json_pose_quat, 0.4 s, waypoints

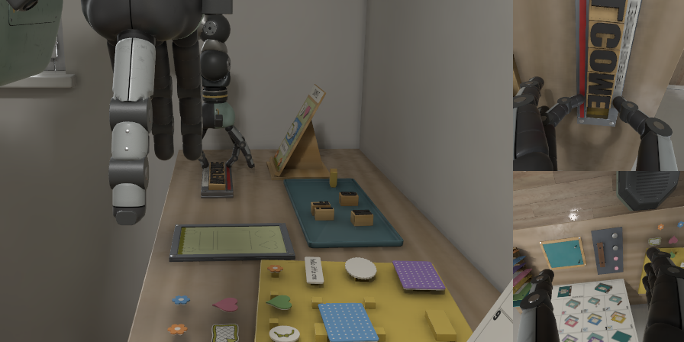R 366 -481 292, 0 0 -100, 0 100 0, 126, tips 0 -75 145, 23 74 147, 0 74 147, -23 74 147. L 358 538 32, 2 1 -100, -100 -6 -2, 40, tips 0 30 145, 23 -81 144, 0 -28 147, -23 -80 144. Base. Camera 434 -887 398, 1 96 -26, 100 -1 1
{"right": {"position": [0.366, -0.481, 0.292], "rotation": [0.001, 0.000, -1.000, 0.000], "gripper": 0.126, "thumb": [0.000, -0.075, 0.145], "index": [0.023, 0.074, 0.147], "middle": [0.000, 0.074, 0.147], "ring": [-0.023, 0.074, 0.147]}, "left": {"position": [0.358, 0.538, 0.032], "rotation": [0.009, -0.726, 0.687, -0.006], "gripper": 0.040, "thumb": [0.000, 0.030, 0.145], "index": [0.023, -0.081, 0.144], "middle": [0.000, -0.028, 0.147], "ring": [-0.023, -0.080, 0.144]}, "base": [0.000, 0.000, 0.000]}

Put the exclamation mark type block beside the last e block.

{"right": {"position": [0.365, -0.482, 0.291], "rotation": [0.001, 0.000, -1.000, -0.001]}, "left": {"position": [0.358, 0.538, 0.040], "rotation": [0.010, -0.723, 0.691, -0.006], "gripper": 0.045, "thumb": [0.000, 0.032, 0.145], "index": [0.023, -0.101, 0.130], "middle": [0.000, -0.030, 0.146], "ring": [-0.023, -0.098, 0.133]}}
